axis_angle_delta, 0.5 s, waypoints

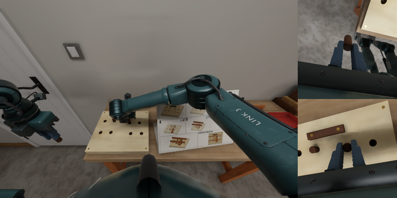R 485 123 91, 51 0 -86, 0 -100 0, 17. L 308 375 193, 0 0 -100, 1 -100 0, 17. Base. Head 0 41. Camera 113 0 555, 75 0 -66, 0 -100 0

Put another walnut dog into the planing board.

right position: -0.2 -0.2 -1.1; rotation: -0.13 -0.80 0.58 0.2; gripper: 0.1
left position: 0.0 0.0 0.0; gripper: 0.0
base: 0.0 0.0 0.0
